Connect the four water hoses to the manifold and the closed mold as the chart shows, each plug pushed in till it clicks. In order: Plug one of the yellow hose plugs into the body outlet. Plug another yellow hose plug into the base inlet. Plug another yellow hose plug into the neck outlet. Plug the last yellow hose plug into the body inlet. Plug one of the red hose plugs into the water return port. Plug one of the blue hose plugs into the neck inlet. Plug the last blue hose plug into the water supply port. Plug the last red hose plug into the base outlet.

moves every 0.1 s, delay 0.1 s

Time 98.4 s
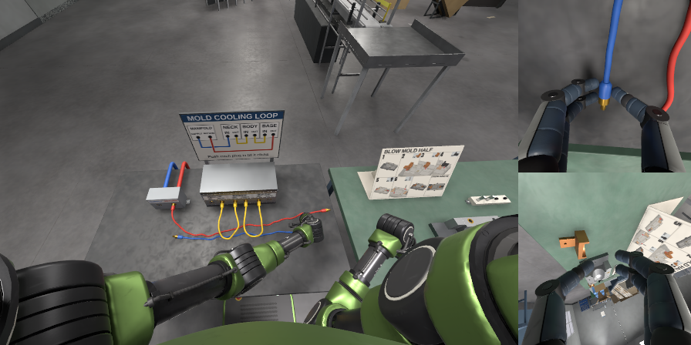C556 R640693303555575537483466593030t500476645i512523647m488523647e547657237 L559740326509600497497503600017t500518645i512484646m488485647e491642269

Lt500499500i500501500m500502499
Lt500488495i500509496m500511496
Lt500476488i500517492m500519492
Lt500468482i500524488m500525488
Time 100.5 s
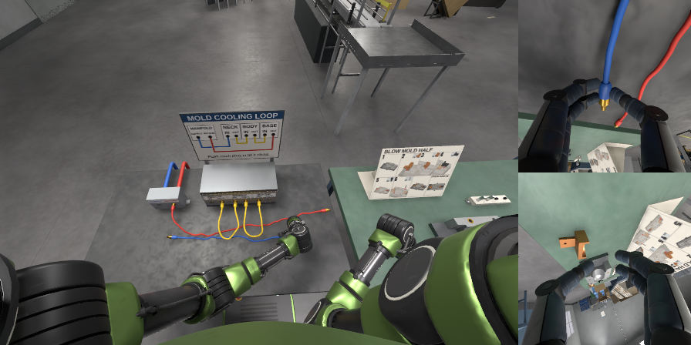C556 R640693303555575537483466593030t500476645i512523647m488523647e547657237 L549731323527595514463497593011t500514643i512486646m488487646e469654255

L480498494500478490500
L480499494500478490500
L480499495499478490500
L480499495499477490500
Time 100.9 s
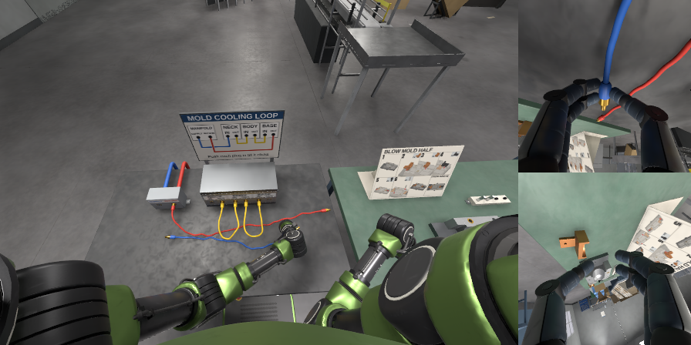C556 R640693304555575537483466593030t500476645i512523647m488523647e547657237 L543730322534592522441502581011t500514643i512486646m488487646e464656251

L479499495498477490500
L479499495497477490500t500473485i500525487
L479499495496477490500
L479499495496478491500
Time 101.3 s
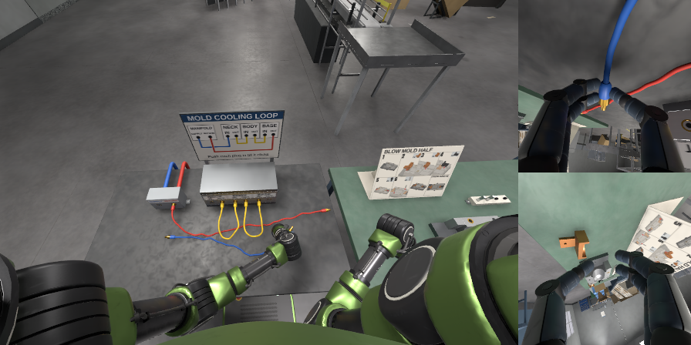C556 R640693304555575537483466593030t500476645i512523647m488523647e547657237 L536730321537588530423511563011t500514643i512486646m488487646e459657248

L479499495496478491500
L479500495496478491500
L480499495495477491500
L479500495494477492500
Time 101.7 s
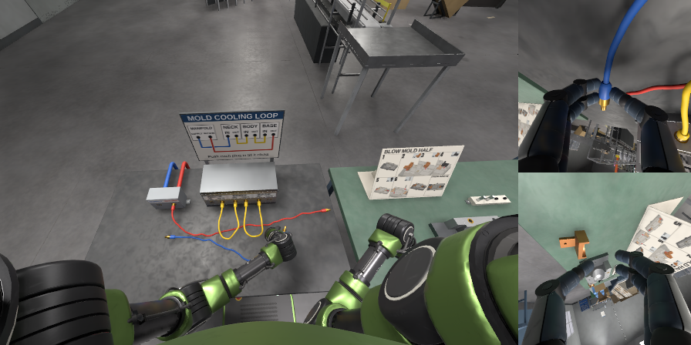C556 R640693304555575537483466593030t500476645i512523647m488523647e547657237 L530730320538585536412522541011t500515643i512486646m488487646e455657246

L480498496494477492500
L476499496494478493500
L467498495495480494500
L454498494497484497500
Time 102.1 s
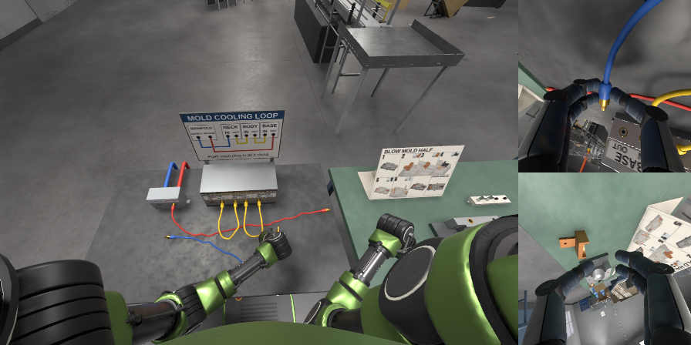C556 R640693304555575537483466593030t500476645i512523647m488523647e547657237 L523730318536584540407533516011t500515643i512486646m488487646e451658244

L442498492500489500500
L434498492503494503500
L430498493504497505500
L428497494504498507500
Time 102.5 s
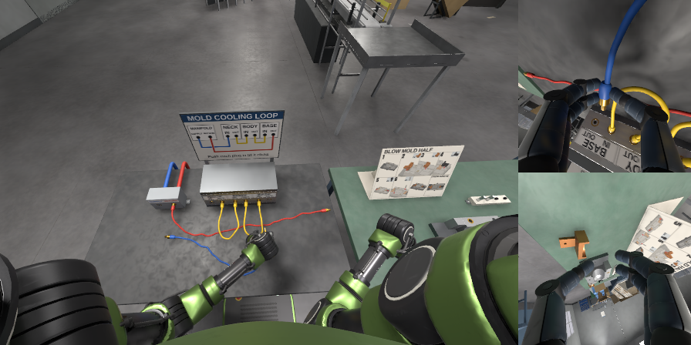C556 R640693304555575537483466593030t500476645i512523647m488523647e547657237 L507729316532584543406535501011t500515643i512486646m488487646e442658236

L428497495502498509500
L429497495498498512500
L431496499492498514500t500473486
L435496503486498514500
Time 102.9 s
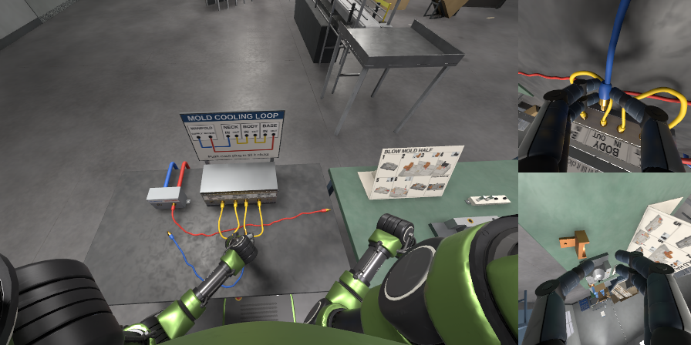C556 R640692304555574537483466593030t500476645i512523647m488523647e547657237 L484728315524586546404526500011t500515643i512486646m488487646e434656225

L441496509482499513500
L447496515479499511500
L453496521477500509500
L456496528477500507500
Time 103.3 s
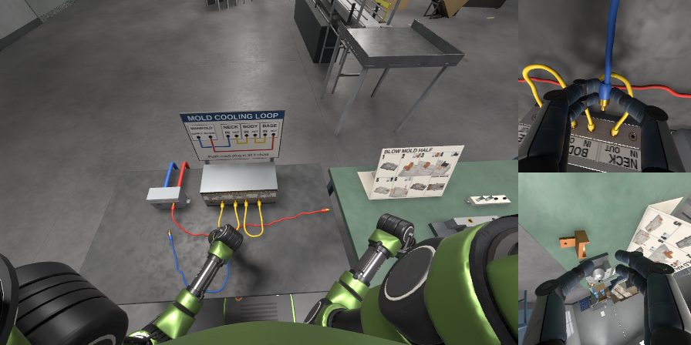C556 R640692304555574537483466593030t500476645i512523647m488523647e547657238 L463728316511595530401512496011t500515644i512486646m488487646e439656224

L457496536483500505500
L458496544
L462498548
L468501548
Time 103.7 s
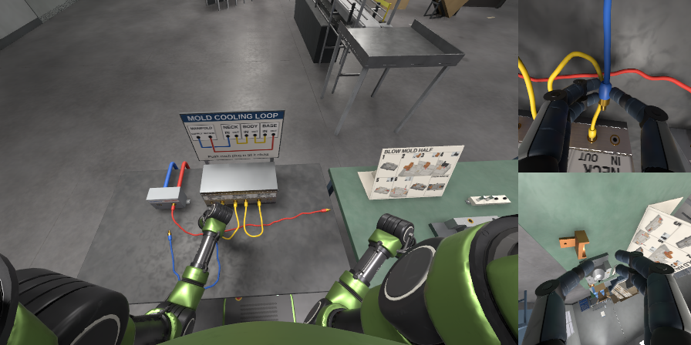C556 R640693303555575537483466593030t500476645i512523647m488523647e547657237 L447727328505599509400506494011t500515644i512486646m488487646e447658241

L477504544
L486506538
L493506529
L497504520
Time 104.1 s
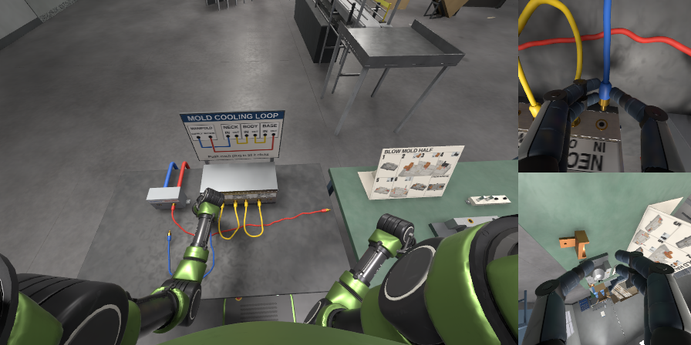C556 R640692303555574537483466593030t500476645i512523647m488523647e547657237 L440728341505600509400505494011t500515644i512486646m488487646e448657252

L499502510
hold
hold
Lt500474487i500526486m500526487
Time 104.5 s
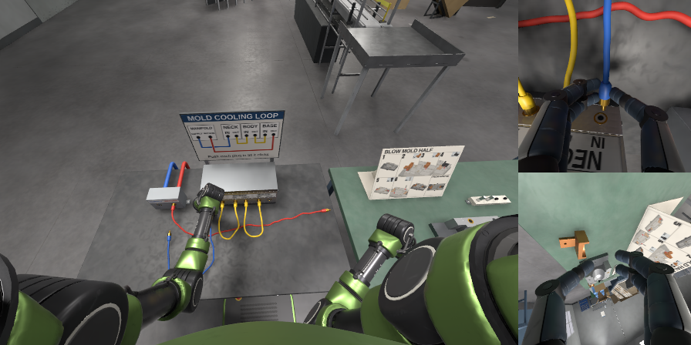C556 R640693303555575537483466593030t500476645i512523647m488523647e547657237 L439729346504600509400505494011t500515644i512486646m488487646e448656257

hold
hold
hold
hold
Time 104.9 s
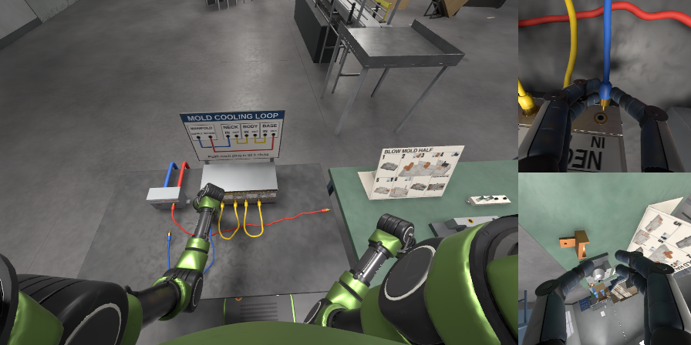C556 R640693303555575537483466593030t500476645i512523647m488523647e547657237 L439729346504600509400505494011t500515644i512487646m488487646e449656257

L500499502
L501499505
L501498509
L502498511500501499500
L501499511
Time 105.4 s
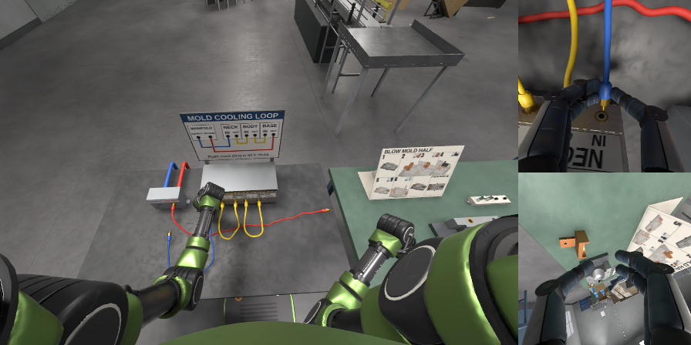C556 R640692303555574537483466593030t500476645i512523647m488523647e547657237 L440729347504599509400505494011t500515644i512487646m488487646e449656259

L500499509
L499499508
L499499507
L499499508
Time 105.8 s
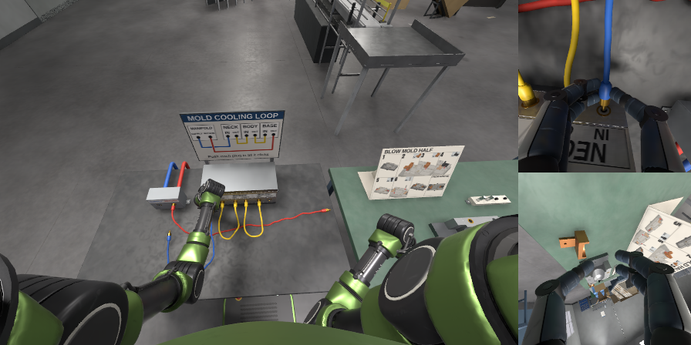C556 R640693303555575537483466593030t500476645i512523647m488523647e547657237 L440729351505599509400506494011t500515644i512487646m488487646e449655262

L499499510
L499499512
L499499515
L499499515
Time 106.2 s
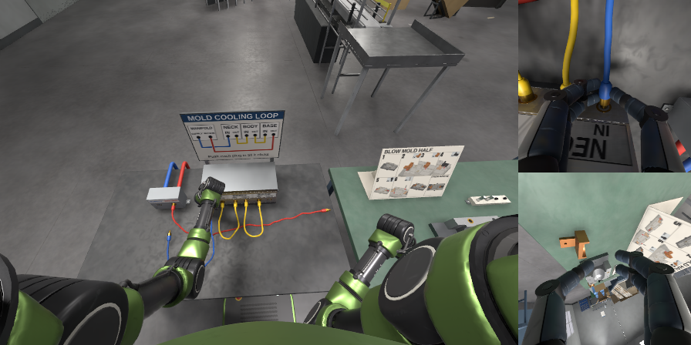C556 R640692304555574537483466593030t500476645i512523647m488523647e547657237 L440729354505599509400506494011t500515644i512487646m488487646e449655266

L499498516
L499498515t500471484i500523489m500524488
hold
L500499506
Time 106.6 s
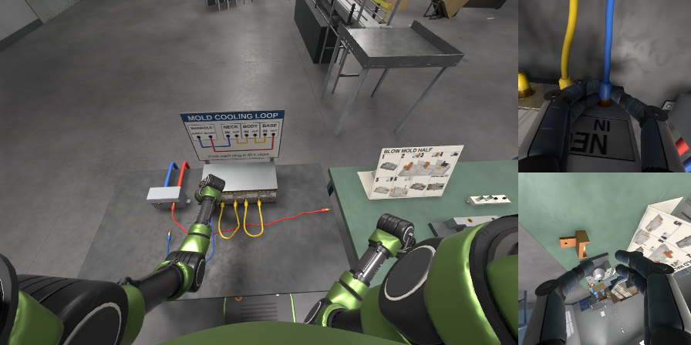C556 R640692304555574537483466593030t500476645i512523647m488523647e547657239 L439729357505600508400506494011t500515644i512487646m488487646e449654270

L500499501
L500499497
L501499495
L501499495
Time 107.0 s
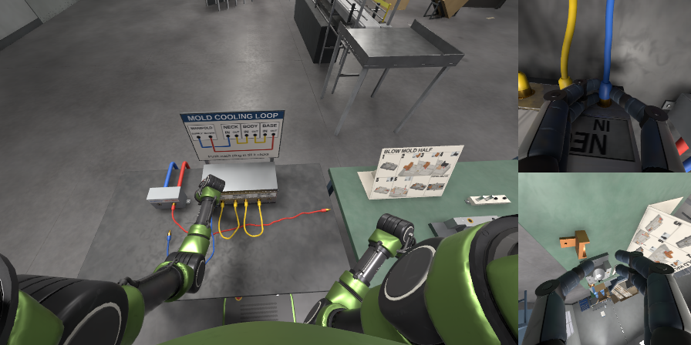C556 R640692304555574537483466593030t500476645i512523647m488523647e547657238 L439729356505600508400506494011t500515644i512486646m488487646e449654268

hold
hold
hold
L500499498t500485493i500512495m500513495
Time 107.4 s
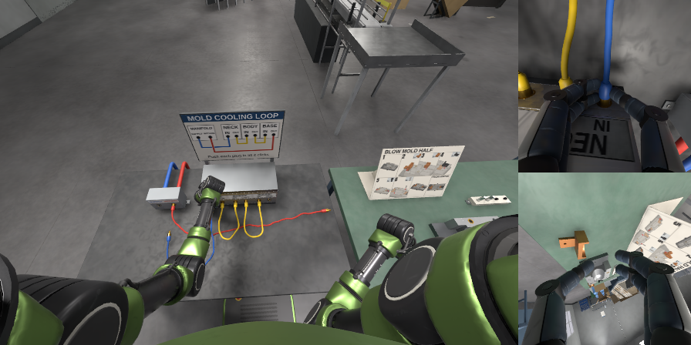C556 R640692303555575537483467593030t500476645i512523647m488523647e547657237 L440729354505599509400506495011t500515644i512486646m488487646e449654266

L500500499t500500499i500501500m500501500
Lt500501500i500499500m500499500
L500500499t500502500i500497500m500497500
Lt500503500i500496500m500496500
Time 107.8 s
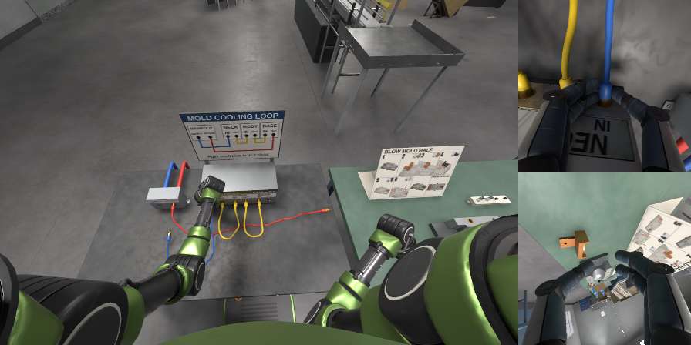C556 R640693303555575537483466593030t500476645i512523647m488523647e547657237 L440729355505599509400506495015t500517644i512485646m488486647e449654266

Lt500506501i500493500m500492500
Lt500508501
Lt500504501
hold
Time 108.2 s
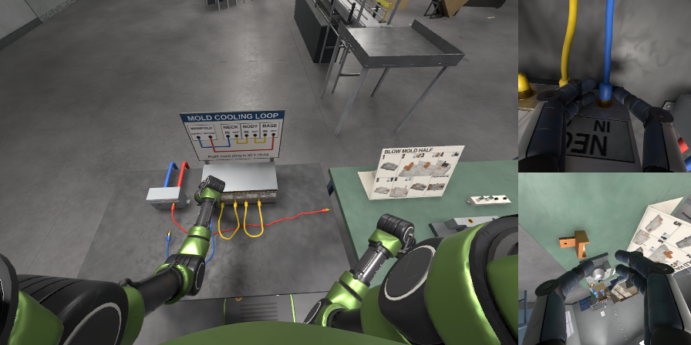C556 R640693303555575537483466593030t500476645i512523647m488523647e547657237 L440729355505599509400506494028t500524645i512479646m488479647e449654266

Li500499500
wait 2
L499493497
L498486494501500500500
L490478485506499501500
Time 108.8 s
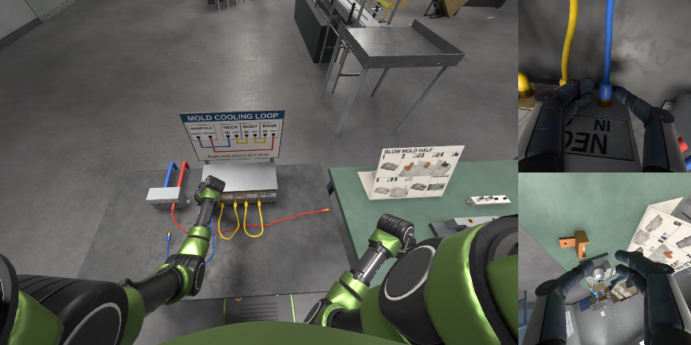C556 R640693303555575537483466593030t500476645i512523647m488523647e547657237 L439728354505599509400506494030t500524645i512477646m488477647e449654265

L479475475510499502500
L464480464514498503500
L453487458515498504500
L446496456513497505500
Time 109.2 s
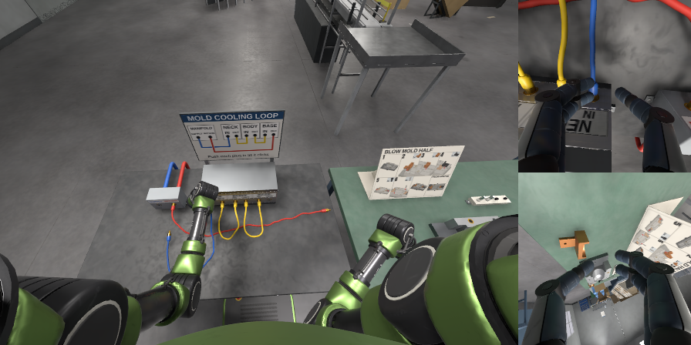C556 R640693303555575537483466593030t500476645i512523647m488523647e547657237 L432721347503598520400504494030t500524645i512477646m488477647e448657254

L443501456509496506500
L442504457504496505500
L442505458499496504500
L441505459493496501500
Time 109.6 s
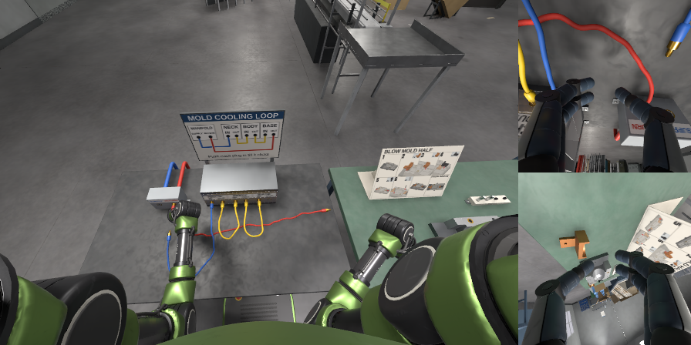C556 R640692304555574537483466593030t500476645i512523647m488523647e547657238 L414721334497596529400500490030t500524645i512477646m488477647e448658236

L442507459489495499500
L445511462487496497500
L452516467487497495500
L467519477489499495500
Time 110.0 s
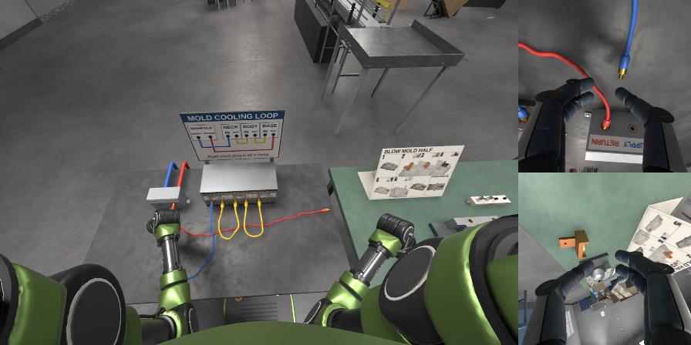C556 R640693304555574537483466593030t500476645i512523647m488523647e547657237 L396724320498598518401500486030t500524645i512477646m488477647e450658234

L481518487492499497500
L493513495
L498507498498500500500
hold
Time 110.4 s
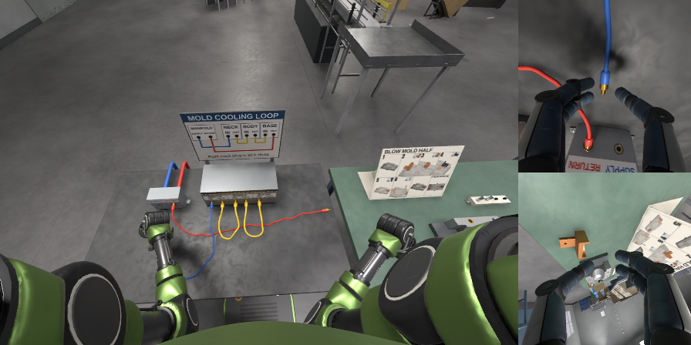C556 R640692303555574537483466593030t500476645i512523647m488523647e547657237 L390730316502600509401503484030t500524645i512477646m488477647e448658239

hold
hold
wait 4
L501499499
hold
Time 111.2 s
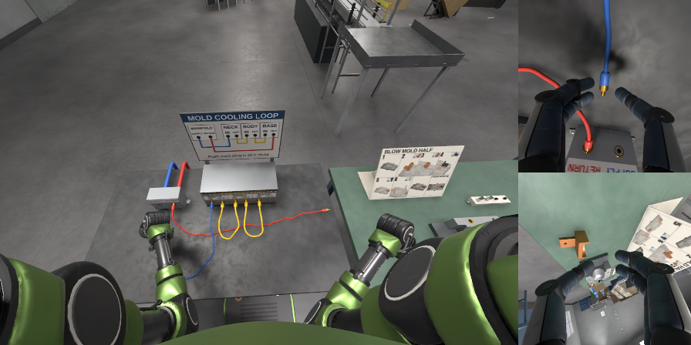C556 R640692304555574537483466593030t500476645i512523647m488523647e547657237 L390730316502600509401503485030t500524645i512477646m488477647e448658240

hold
L501503500
L501507501
L500514501
L500519501500500499500
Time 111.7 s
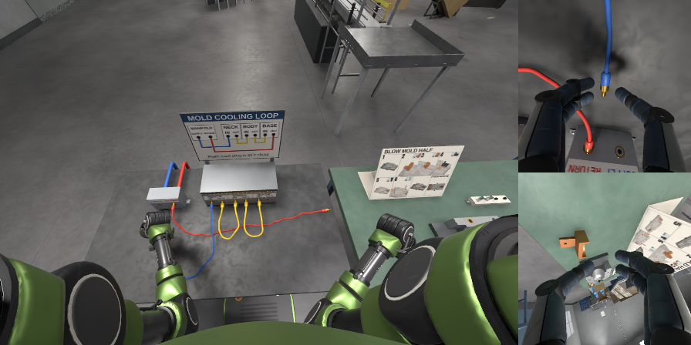C556 R640692304555574537483466593030t500476645i512523647m488523647e547657237 L390731316502600509401503485030t500524645i512477646m488477647e448658240

L500521501
L500520500
L500516499
L500511499
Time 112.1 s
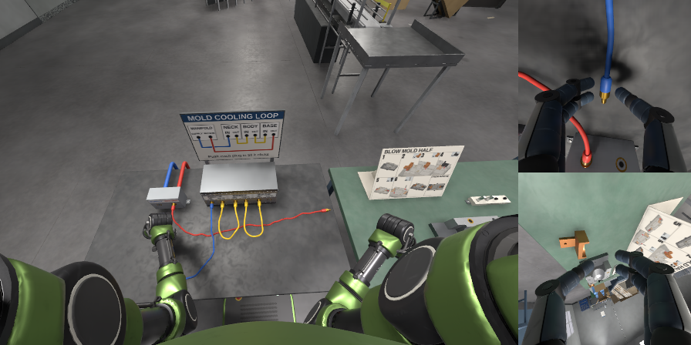C556 R640692304555574537483466593030t500476645i512523647m488523647e547657237 L390737317502600509401504485030t500524645i512477646m488477647e447658242

L500506499
hold
hold
hold
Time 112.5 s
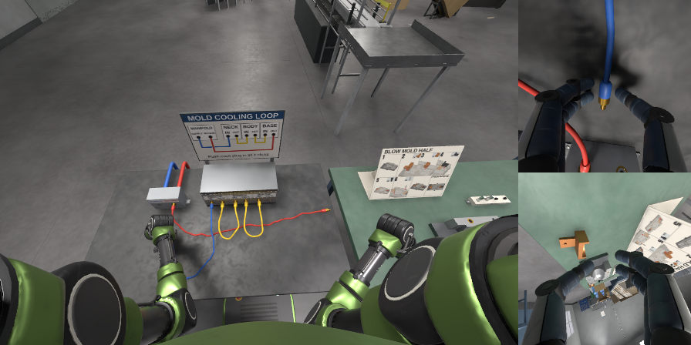C556 R640693304555574537483466593030t500476645i512523647m488523647e547657237 L390740317502600509401504485029t500524645i512477646m488477647e446658243

hold
Lt500496501i500505500m500505500
hold
Lt500496500m500505500
Lt500494500i500505500m500506500
Lt500494500i500505500m500505500
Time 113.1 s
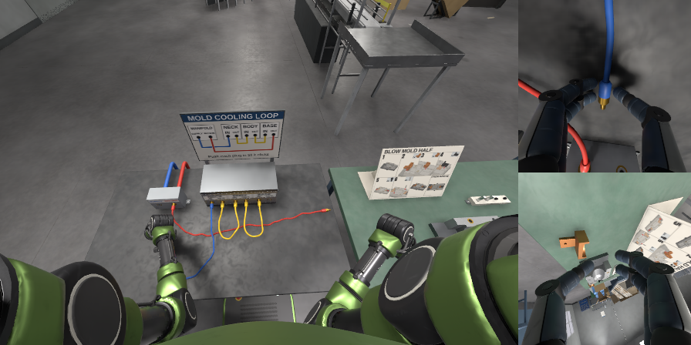C556 R640692304555574537483466593030t500476645i512523647m488523647e547657237 L390740317502600509401503485022t500521646i512482646m488482647e446658243

Li500505500m500506500
Lt500499500i500505500m500501500
Lt500493497i500505498m500506498
Lt500480491i500513494m500515493
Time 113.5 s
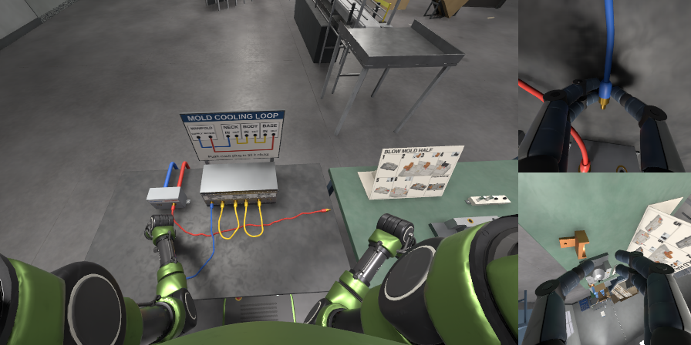C556 R640693304555574537483466593030t500476645i512523647m488523647e547657237 L390740317502600509401503485015t500517646i512485647m488485647e446658243

Lt500470483i500522489m500524488
Lt500469482i500524488m500525487
Lm500526487
Li500525487
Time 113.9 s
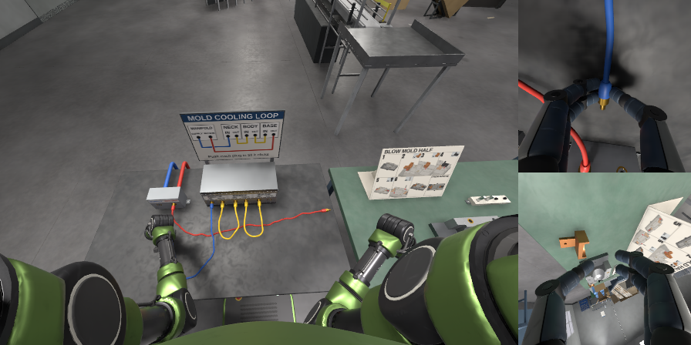C556 R640692304555574537483466593030t500476645i512523647m488523647e547657237 L390741317502600509401504485011t500514644i512486646m488486646e446658242

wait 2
L500494497
L499488494501500501500
L496477494505501504500
L491470498510501508500
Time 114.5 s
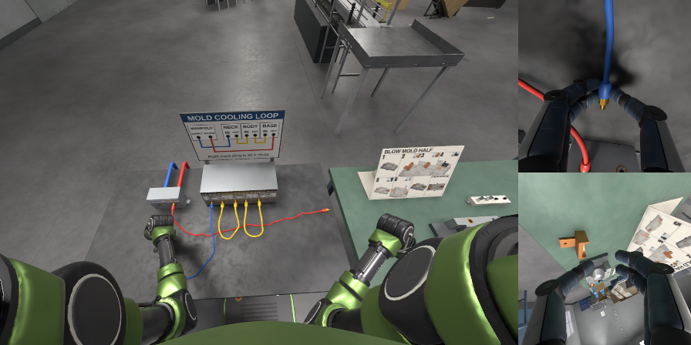C556 R640692303555574537483466593030t500476645i512523647m488523647e547657237 L390739316502600509401504485011t500514644i512486646m488486646e447658242

L480469513514503510500
L469475530514504510500
L459483546506506504500
L457490553497506498500
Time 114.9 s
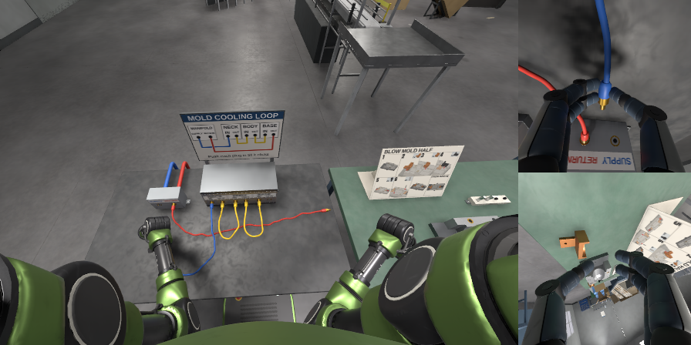C556 R640693304555574537483466593030t500476645i512523647m488523647e547657238 L384730320494597522401496487011t500514644i512486646m488486646e449658238

L465497552490505492500
L476501546487503490500
L489502534489502492500
L496499522493501495500t500472484
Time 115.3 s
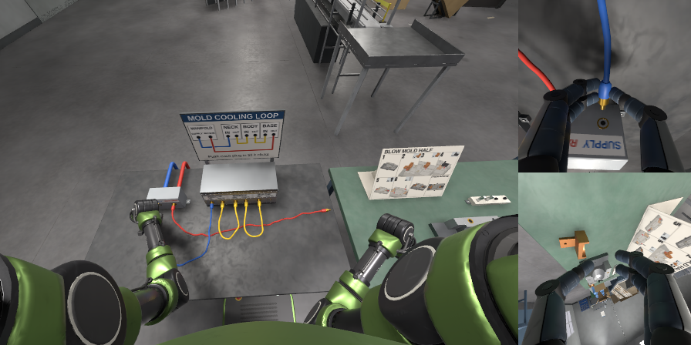C556 R640692303555574537483467593030t500476645i512523647m488523647e548657237 L373729335500599516400501493011t500514644i512486646m488486646e437656257

L500498510
L501498504499500499500
hold
L500499500
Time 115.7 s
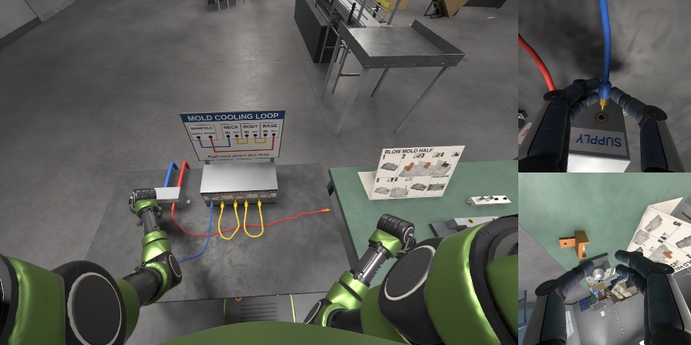C556 R640692303555574537483466593030t500476645i512523647m488523647e547657237 L372729341504599509400505494011t500514644i512486646m488486646e432653265

hold
hold
hold
hold
